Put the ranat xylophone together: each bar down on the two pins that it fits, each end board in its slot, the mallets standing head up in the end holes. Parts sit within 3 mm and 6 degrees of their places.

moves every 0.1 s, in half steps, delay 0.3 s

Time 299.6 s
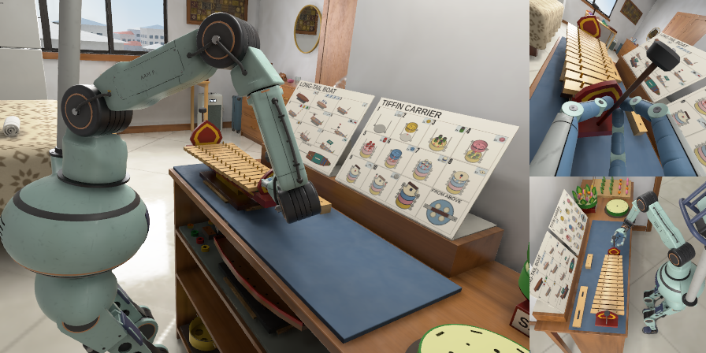C520 R514586489492518598599495509012t500483646i511507645m489506644e479502450

Ri502501501m497502501
Ri502501501
hold
hold
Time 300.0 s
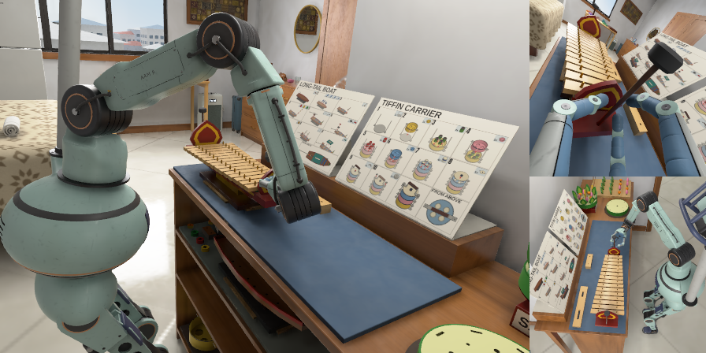C520 R514586489492518598599495509032t500476647i520512646m480512646e479502450

R501498484t500496500i504502500m496502500
R501496467i504502500
R502494458t500496500
R503492461
R502488468
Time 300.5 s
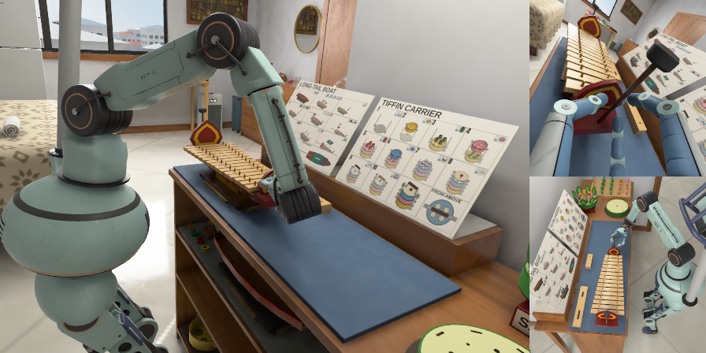C520 R514586486492518598599495509036t500474647i522513646m478513646e479502450

R501478477
R501458488497500498500
R501440498495500494500
R499432504491498489500
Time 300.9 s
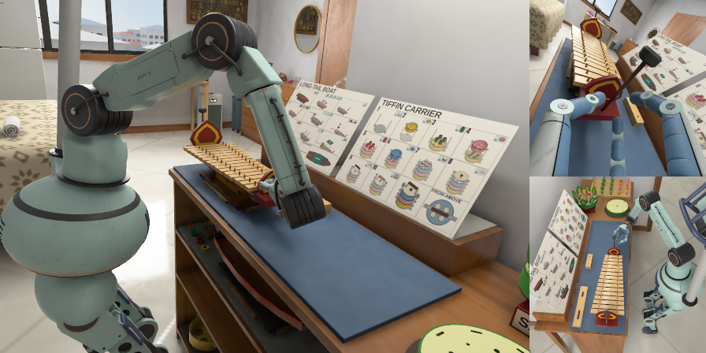C520 R514583478492518598599495509041t500471647i525514647m476514646e477502445

R499432504488496482500
R499438504486494478500
R498448506482492476500
R499460509481490475500
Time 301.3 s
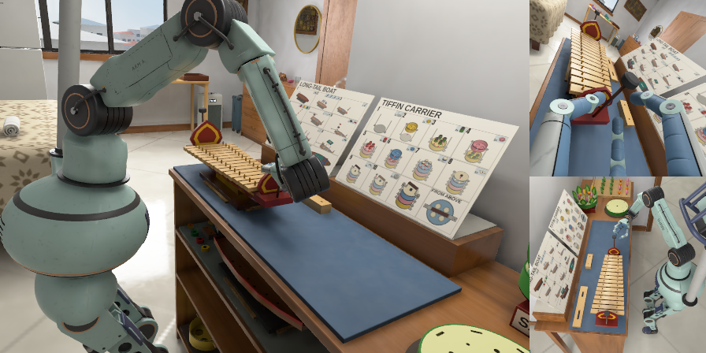C520 R515571478493524597599489510041t500471647i525514647m476514646e472492448

R500468507481490475500
R500476507481490475500
R498480506481488475500
R498482506480486477500
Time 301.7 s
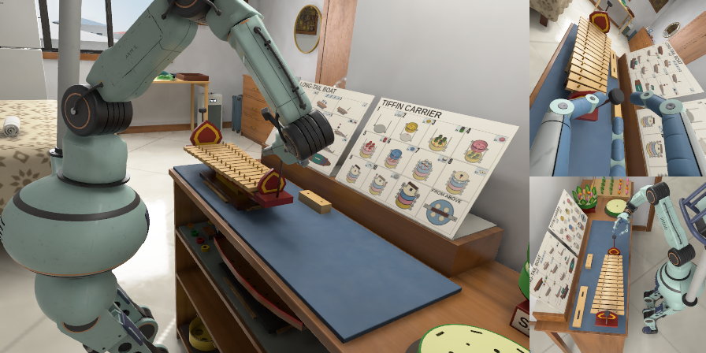C520 R514560480493540591594471520041t500471647i525514647m476514646e462478455

R500486507480486477500
R499490509480486477500
R499490509481486478500
R500492507480484479500
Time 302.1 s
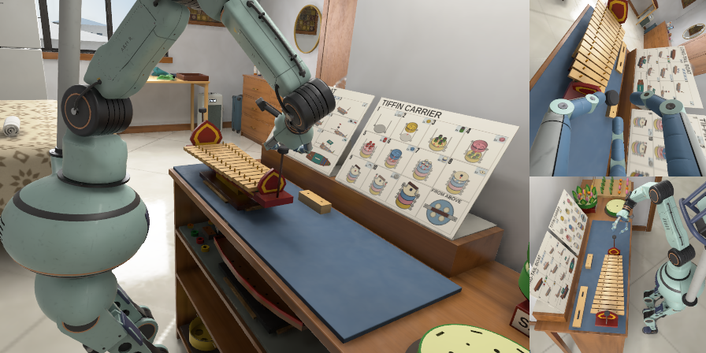C520 R514557481493554584584458534041t500471647i525514647m476514646e456472460

R498494506480482479500
R497494508480482479500
R499496509480482479500
R500496507479482481500
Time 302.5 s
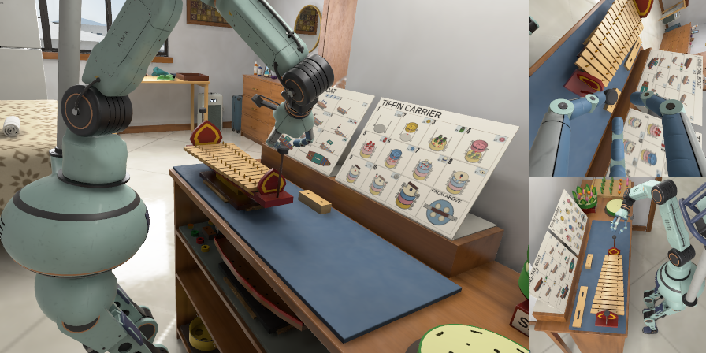C520 R514555482494567574571451551041t500471647i525514647m476514646e451467465

R500494507481480482500
R499494509480480484500
R499496509480480484500
R499494509480478484500
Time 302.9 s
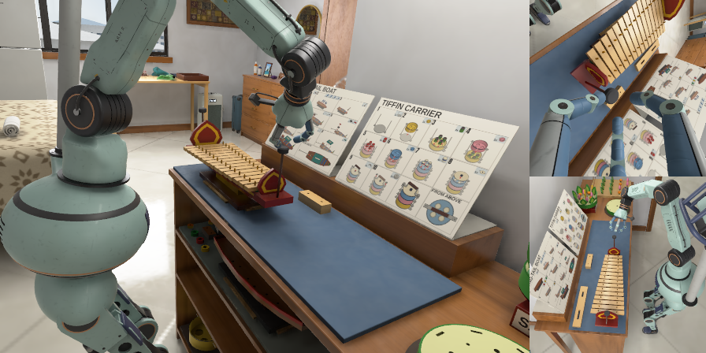C520 R514555483495577564557450565041t500471647i525514647m476514646e447464469

R497496508478478485500
R497496508478478485500
R499496509480478487500
R499496509479476488500
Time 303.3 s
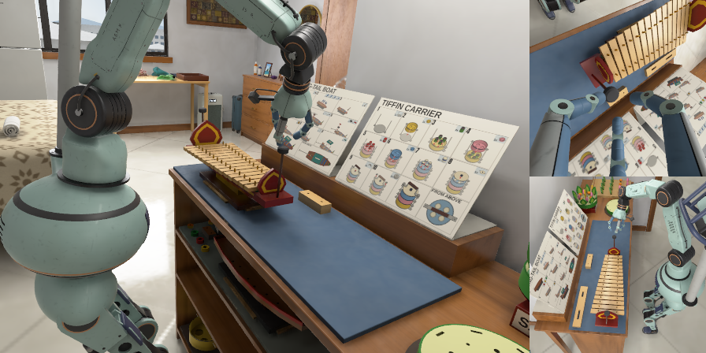C520 R513554485496587548537456582041t500471647i525514647m476514646e441461475

R500496507479476488500
R499496509480476491500
R499498509480476491500
R499498509480474491500
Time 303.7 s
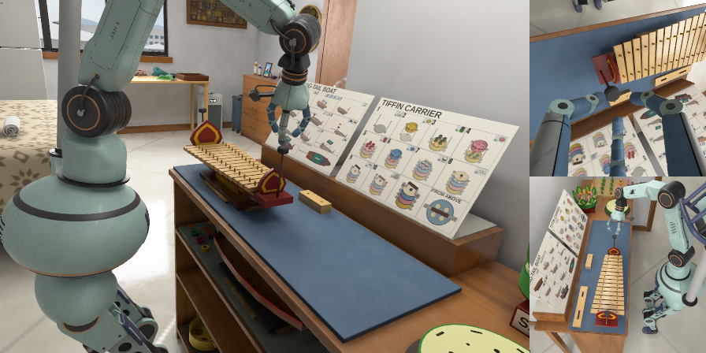C520 R513553486497594534517467593041t500471647i525514647m476514646e437459478

R499498509478474493500
R499500509477476494500
R499500509479476495500
R499502509481476497500
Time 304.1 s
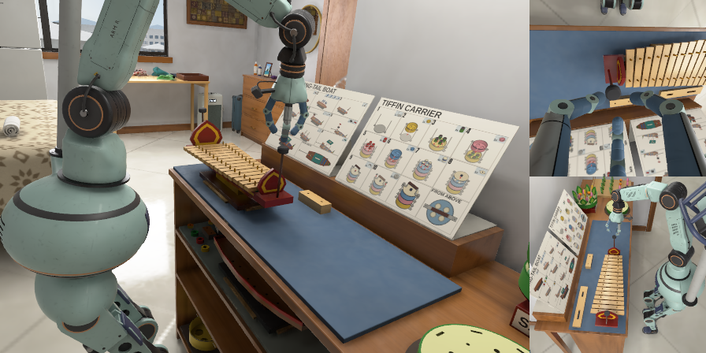C520 R513553488498598518497482598041t500471647i525514647m476514646e434458481

R500506507482478498500
R499514504488484499500
R499518502494492498500
R499512502
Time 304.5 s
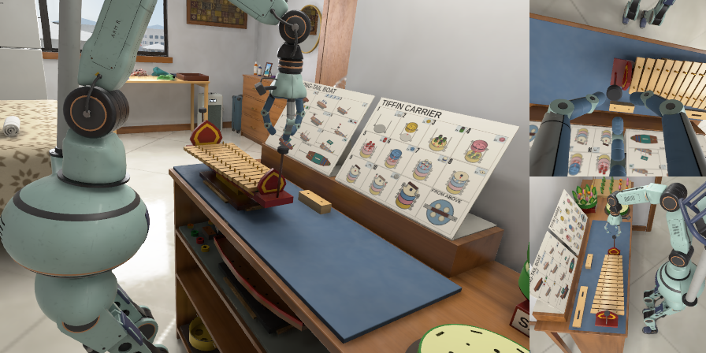C520 R512554489499600503479497598041t500471647i525514647m476514646e433457484

R499504502500500500500
hold
hold
hold
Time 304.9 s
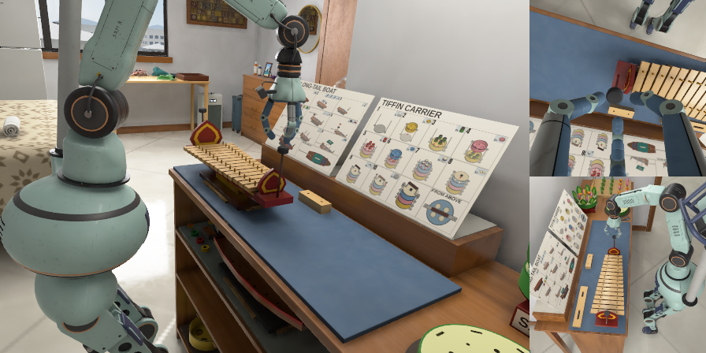C520 R512556489500600500475500597041t500471647i525514647m476514646e434458484

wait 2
R490500486
R482502473
R482508473
R486514478
R492514487
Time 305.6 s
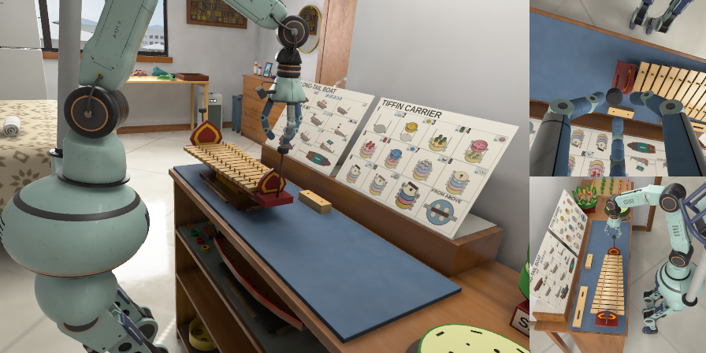C520 R511556487500600500476500597041t500471647i525514647m476514646e432457483

R498510496
R500508500
R500508500
R500506500
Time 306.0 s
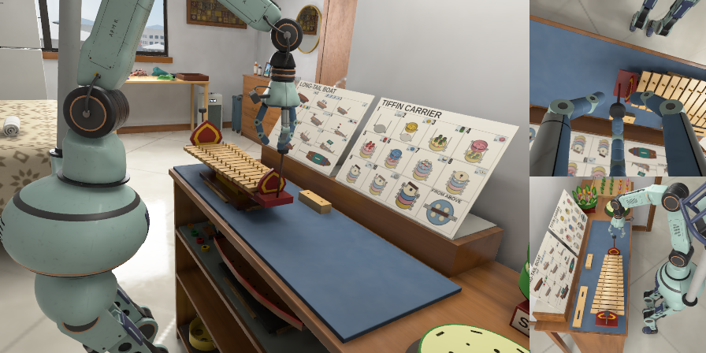C520 R508559483500600501476499597041t500471647i525514647m476514646e431457483

hold
R503504502m498501501
R506502502
R508502503
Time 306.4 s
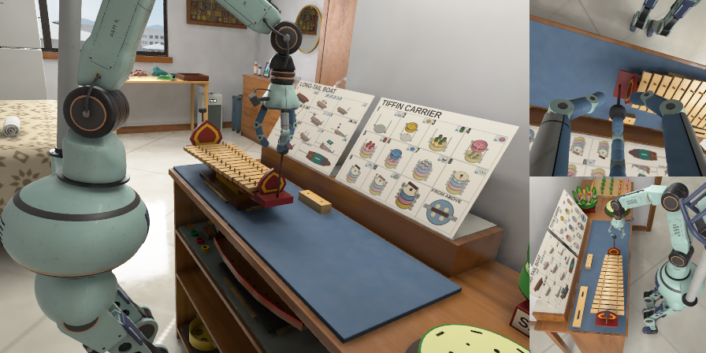C520 R508560483500600500476500597040t500471647i525514647m477514646e432457483

R507504504
Rm497501502
hold
R497502501m496502502
